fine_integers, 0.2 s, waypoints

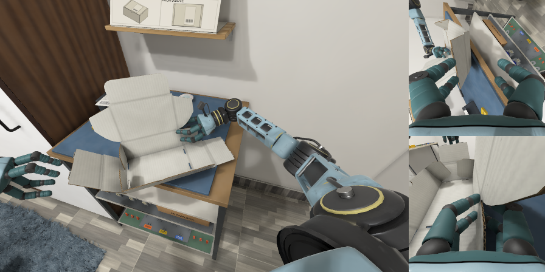R 568 -230 65, 25 92 -30, 95 -28 -9, 0, tips 19 0 129, 19 12 130, -19 8 129, -19 -4 130. L 562 156 104, -16 -78 -61, 16 59 -79, 68, tips 18 42 126, 19 -42 126, -19 -42 126, -19 42 126. Base. Head -33 43. Camera 121 -45 505, 61 -40 -68, -54 -84 0
56809,-23038,6513,-16916,-11720,-11477,0,1859,3,12916,1857,1227,12951,-1857,809,12921,-1857,-419,12951,56150,15624,10394,-3257,-27303,13526,6764,1839,4167,12615,1857,-4217,12649,-1857,-4193,12649,-1857,4198,12636,0,0,0,-5749,7523

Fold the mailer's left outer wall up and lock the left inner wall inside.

56735,-22973,5809,-17096,-11932,-11224,0,1758,1699,11986,1957,-2473,10251,-1757,-2794,9821,-1757,3478,8852,56980,15971,7456,-3184,-26997,13975,7494,1839,4567,13115,1857,-4600,13124,-1857,-4577,13124,-1857,4587,13111,-5,-10,0,-5747,7523
